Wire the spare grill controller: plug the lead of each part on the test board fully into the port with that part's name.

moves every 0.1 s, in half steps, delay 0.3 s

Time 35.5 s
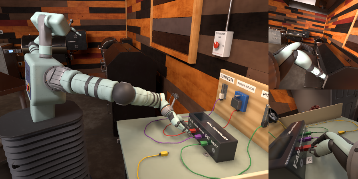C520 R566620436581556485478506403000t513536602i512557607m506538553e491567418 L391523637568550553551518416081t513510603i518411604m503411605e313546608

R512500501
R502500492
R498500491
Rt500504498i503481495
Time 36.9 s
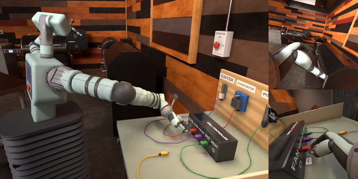C520 R565620435582556486479506402001t514534603i512556606m506538553e490566416 L391523638568551553551518416081t513510603i518411604m503411605e313546608

R433462468t499492501i500502499m500499506
R416470454t499492501i500500499m500498506
R412484445500502502500m500500505
R413498441t499496501m500500504
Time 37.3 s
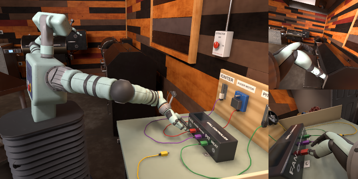C520 R561615433581556486479506402005t514530603i512559606m506537553e488561411 L392523638568551553551518416081t513510603i518411604m503411605e313546608

R413506439499502504500t500498501i500499500m500501503
R417512440
R421520441
R432524448500502502500
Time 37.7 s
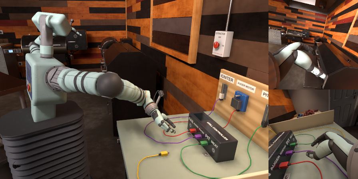C520 R542612422581557486479506402013t513522604i512559605m506536560e478551399 L391523637568550553551518416081t513510603i518411604m503411605e313546608

R446526459
R463524471500502502500
R477518483
R486510491
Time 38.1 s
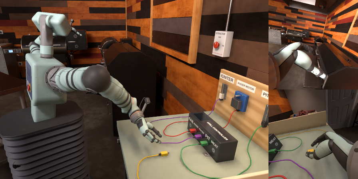C520 R526616410580558486479506402014t513521605i513558605m506537562e469543393 L391523637568551553551518416081t513510603i518411604m503411605e313546608

hold
R498498498
hold
hold
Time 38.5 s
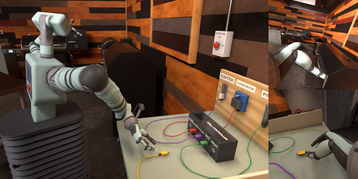C520 R520621406580558485478505403014t513521605i513558605m506537562e468543392 L392523637568551553551518416081t513510603i518411604m503411605e313546608

R515508495
R533520491
R533528491500502500500
R524528493
R515522497
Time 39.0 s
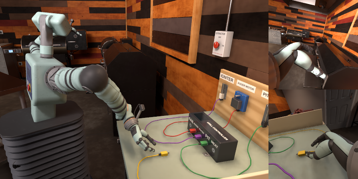C520 R521622405580559485478505403014t513521605i513558605m506537562e469544392 L391523637568550553551518416081t513510603i518411604m503411605e313546608

R506514499
R500506500
hold
hold
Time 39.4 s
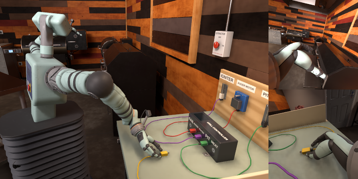C520 R527628404579559484477505403014t513521605i513558605m506537562e472549394 L392523637568551553551518416081t513510603i518411604m503411605e313546608

hold
Rt500506500i499495500
hold
Rt500506500
Rt500506500i500494500
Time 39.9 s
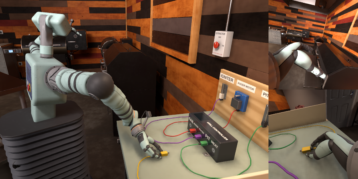C520 R528629404580558484477505403014t513521605i513558605m506537562e473550394 L391523638568551553551518416081t513510603i518411604m503411605e313546608

Rt500505500i500494500
Rt500506500i500493500
Rt500502499i500496499
Rt501507497i501492497
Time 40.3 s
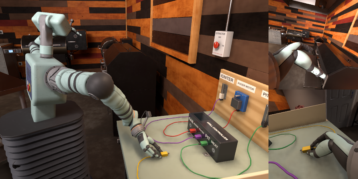C520 R527629404580558484477505403006t513527605i513555606m506537562e473550394 L391523638568550553551518416081t513510603i518411604m503411605e313546608

Rt501511496i502487495m500500497
Rt501513495i502486495
hold
Rm500500497
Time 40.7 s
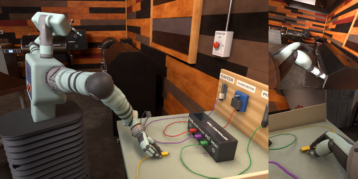C520 R527629404580558484477505403003t513529605i513553606m506537562e473550394 L391523638568551553551518416081t513510603i518411604m503411605e313546608

hold
Rm500500497
hold
Rm500500497
R502490502
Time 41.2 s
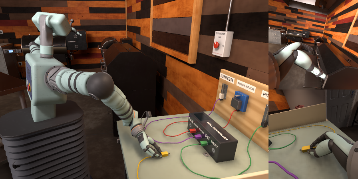C520 R528629404580558484477505403001t513530604i514551606m506537557e473550394 L391523638568550553551518416081t513510603i518411604m503411605e313546608

R505476507
R513462523t501510497i501489497m500501498
R522454548t501506498i500493498
R535454570t501505498i500494498m500501500
R545464582500498500500t501505499m500500501e539520536
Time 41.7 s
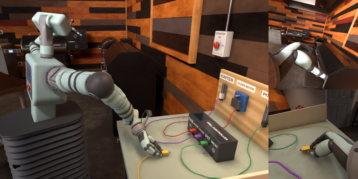C520 R528627405579559484477505403001t513530604i514551605m506537554e472549394 L392523637568551553551518416081t513510603i518411604m503411605e313546608

R550476585t500507498m500499502e548532544
R554484586500498500500t500506498e548538550
R554492580500498500500t500507498
R553500574500496500500t500508498i501492498
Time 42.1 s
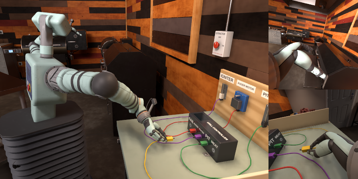C520 R536618419579559485477505403003t513529604i513551605m506538553e478551398 L391523637568550553551518416081t513510603i518411604m503411605e313546608

R550504559t501509497i502491497m500501499
R544510541t501510497i502490497
R533514526498498498500t501511496i502488496m500501498
R522512511t501513496i502487496
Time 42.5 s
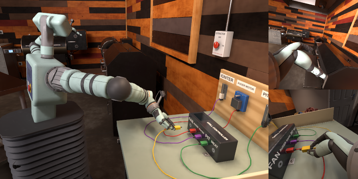C520 R549617437579560486478505402002t513530604i513551605m506537555e488559410 L392523638568551553551518416081t513510603i518411604m503411605e313546608

R512508503t501511497i501489497
Rt501507498i501493498
Rt500505498i500494498m500500501
Ri501494498m500499502
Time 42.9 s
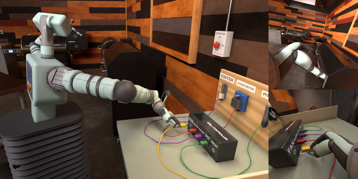C520 R557620444579559486479504402002t513530604i513551605m506538553e492565418 L392523638568551553551518416081t513510603i518411604m503411605e313546608

hold
R502496500502498500500
R508494502502496500500
R512494503500496500500
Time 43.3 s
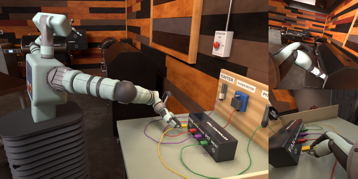C520 R557621444580559486480504402002t513529604i513551606m506538554e492565418 L391523637568550553551518416081t513510603i518411604m503411605e313546608

R510496502
R508498502
R508496502
R507496504
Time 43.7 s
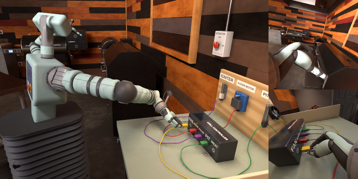C520 R559620445580559488482505402002t513529604i513551605m506537555e492565418 L392523638568551553551518416081t513510603i518411604m503411605e313546608

R508498508
R510498510t501506499i501493498m500500501
R514498511t501506498i501491497
R516498512t501507498i502489497m500500499
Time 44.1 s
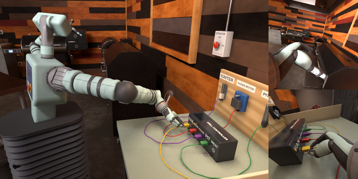C520 R561620445580559488482505402002t512530604i513552606m506537555e492566419 L391523637568550553551518416081t513510603i518411604m503411605e313546608

R516498512i502487496m500501498
R516500512t501506498i503485495
R519500515i503482495
R519500515t501506498
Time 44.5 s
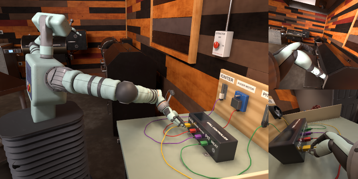C520 R563620447580559488481505402000t513533603i512555606m506537555e493567422 L391523637568550553551518416081t513510603i518411604m503411605e313546608

hold
R517500508
R517500506m500500499
R511500498
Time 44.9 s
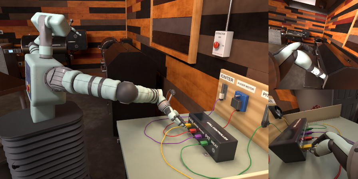C520 R564620448579559487480504402000t514539602i512561607m506538553e494568424 L390523637568550553551518416081t513510603i518411604m503411605e313546608

R502498490
R498500489
Rt500505498i503481495
Rt500507497i503483495
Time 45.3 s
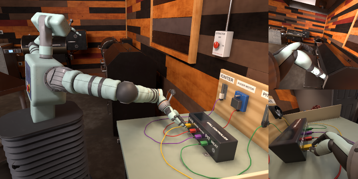C520 R564620448579559487481505402000t514540601i512560607m506538553e494568424 L391523637568550553551518416081t513510603i518411604m503411605e313546608

R502498498
hold
R502498500t500504498i501492498
R500496500t500501500i500501500
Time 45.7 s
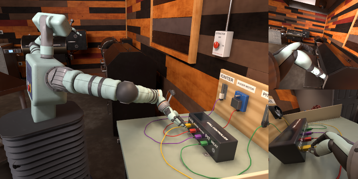C520 R563620447580559488481505402000t514536603i512556607m506538552e493567422 L391523638568551553552518416081t513510603i518411604m503411605e313546608

Rt500499500i500501500
Rt500498500i500501500
R493488496500498500500t500498500i500502500
R483474494500496500500t500497500i500502500
R467462484500492500500t500489501i501506499m500499504
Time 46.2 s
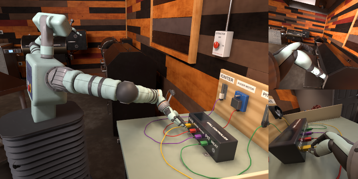C520 R563620447580559488482505402000t514535603i512558607m506538552e493567421 L392523638568551553551518416081t513510603i518411604m503411605e313546608

R445452473500486500500t500482502i501509499m500498506
R431450460502484500500t499477502i500512499m499499507
R429456451502484500500t499482501m499500505
R431462450500484500500t499488500i500505500m500500504
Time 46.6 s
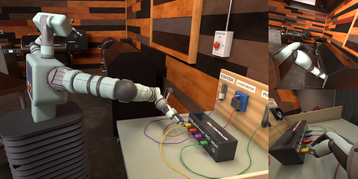C520 R560615446580559491485505401005t514531603i512561606m506538553e491563417 L392523638568551553551518416081t513510603i518411604m503411605e313546608

R438468449500482500500m500500503
R445474453500484500500
R455478461500488500500
R467484472500492500500
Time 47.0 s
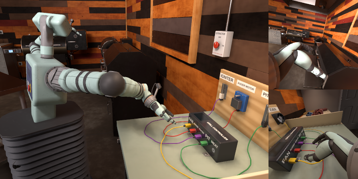C520 R545606437581559502498506400032t512509605i512572605m505536560e480550401 L391523637568550553551518416081t513510603i518411604m503411605e313546608

R478490481500496502500
R488492489
hold
hold
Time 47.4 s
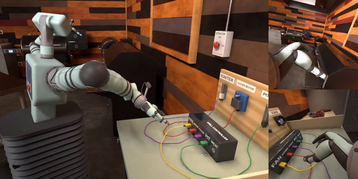C520 R535601428581558510508505400035t512507605i513572606m505536562e468540393 L391523637568550553551518416081t513510603i518411604m503411605e313546608

R498498500
hold
hold
hold
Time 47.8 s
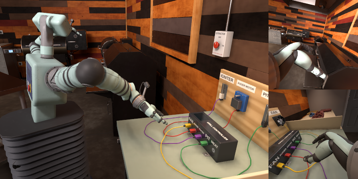C520 R533601427580559510509505401035t512507605i513572606m505536562e466538392 L392523638568551553551518416081t513510603i518411604m503411605e313546608

hold
hold
hold
hold
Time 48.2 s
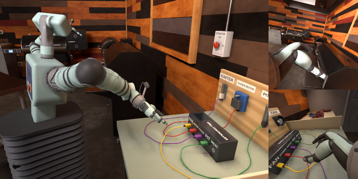C520 R533601427580559510509505401035t512507605i513572606m505536562e466538392 L392523637568551553551518416081t513510603i518411604m503411605e313546608

hold
hold
hold
hold
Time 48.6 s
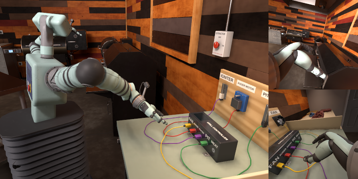C520 R533601427580559510509505401035t512507605i513572606m505536562e466538392 L392523637568551553551518416081t513510603i518411604m503411605e313546608

done
